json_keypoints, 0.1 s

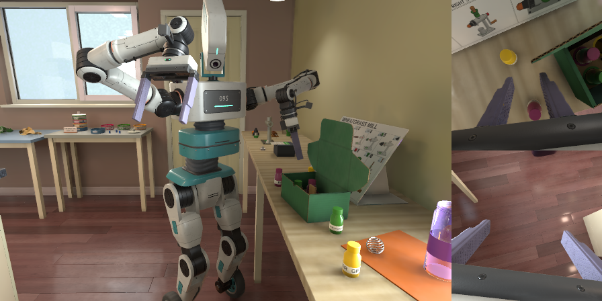R 425 -430 345, 24 -42 -87, -87 -50 0, 128. L 405 203 140, 22 18 -96, 67 -74 1, 46. Base. Camera 1063 -727 420, -76 61 -23, 63 78 0
{"right": {"points": [395.8, -379.4, 449.7, 489.3, -392.8, 345.0, 361.1, -466.7, 344.6]}, "left": {"points": [379.3, 181.8, 255.0, 427.4, 178.4, 140.2, 382.9, 227.8, 139.4]}, "base": [0.0, 0.0, 0.000]}

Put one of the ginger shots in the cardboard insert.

{"right": {"points": [395.7, -379.4, 449.7, 489.2, -392.9, 345.1, 361.0, -466.8, 344.7]}, "left": {"points": [364.9, 204.3, 255.6, 412.6, 195.1, 140.9, 375.9, 250.5, 140.5]}, "base": [0.1, -0.1, 0.000]}
